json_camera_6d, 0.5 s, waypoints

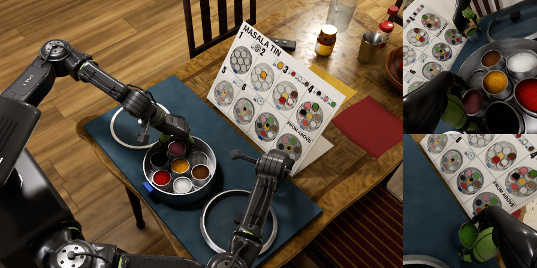R 203 122 1308, 0 60 80, 43 -72 54, 34, tips 15 13 125, 14 81 126, 6 44 74, -10 40 66, -21 39 59. L -74 43 1364, -1 61 79, -100 3 -4, 43, tips 15 -7 125, 15 -85 126, 6 -44 67, -10 -42 58, -22 -41 53. Base. Camera 1158, 0 -61 -79
{"right": {"position": [0.203, 0.122, 1.308], "rotation": [-0.905, -0.339, 0.259, 0.426, -0.722, 0.544], "gripper": 0.034, "thumb": [0.015, 0.013, 0.125], "index": [0.014, 0.081, 0.126], "middle": [0.006, 0.044, 0.074], "ring": [-0.010, 0.040, 0.066], "little": [-0.021, 0.039, 0.059]}, "left": {"position": [-0.074, 0.043, 1.364], "rotation": [0.049, 0.792, -0.608, -0.999, 0.035, -0.036], "gripper": 0.043, "thumb": [0.015, -0.007, 0.125], "index": [0.015, -0.085, 0.126], "middle": [0.006, -0.044, 0.067], "ring": [-0.010, -0.042, 0.058], "little": [-0.022, -0.041, 0.053]}, "base": [0.000, 0.000, 0.000]}

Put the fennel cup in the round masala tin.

{"right": {"position": [0.203, 0.122, 1.308], "rotation": [-0.905, -0.339, 0.259, 0.426, -0.722, 0.544], "gripper": 0.018, "thumb": [0.016, 0.025, 0.124], "index": [0.016, 0.071, 0.125], "middle": [0.006, 0.044, 0.071], "ring": [-0.010, 0.040, 0.063], "little": [-0.020, 0.039, 0.056]}, "left": {"position": [-0.075, 0.027, 1.344], "rotation": [0.049, 0.792, -0.608, -0.999, 0.035, -0.036], "gripper": 0.037, "thumb": [0.015, -0.013, 0.125], "index": [0.015, -0.079, 0.125], "middle": [0.006, -0.044, 0.074], "ring": [-0.010, -0.040, 0.067], "little": [-0.021, -0.039, 0.059]}, "base": [0.000, 0.000, 0.000]}
